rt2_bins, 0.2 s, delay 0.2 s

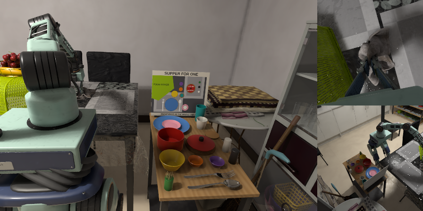R 757 151 782, 33 0 -94, 0 -100 0, 7. Base. Camera -494 -247 1248, 91 -12 -41, -10 -99 6

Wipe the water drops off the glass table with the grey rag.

0 94 128 129 128 128 128 247 128 128 128
